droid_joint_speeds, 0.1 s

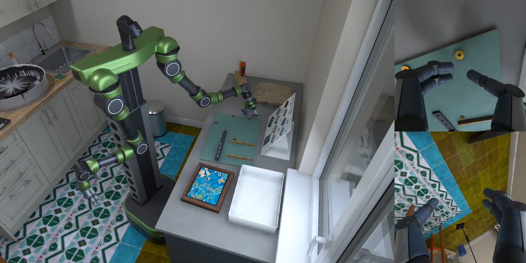R joints 100 -20 125 -20 -95 -100, 44 -494 77, 32 -13 -94, 95 1 32, 84, tips 0 -51 146, 12 50 147, -12 50 147. L joints 64 28 62 38 -75 109, 391 716 47, 0 -1 -100, 100 -3 0, 22, tips 0 20 129, 12 -19 131, -12 -19 131. Torso joints 679. Base. Camera 1147 -840 1443, -47 57 -67, 79 61 -3

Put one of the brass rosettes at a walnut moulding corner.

[0.00, 0.01, -0.01, 0.00, 0.00, 0.00, 0.33, 0.000, 0.000, 0.000, 0.000, 0.000, 0.000, 0.000, 0.000, 0.000, 0.00, -0.01, 0.02, 0.00, -0.01, 0.01, 0.82, 0.000, 0.000, 0.000, 0.000, 0.000, 0.000, 0.000, 0.000, 0.000, 0.000, 0.000, 0.000, 0.00]
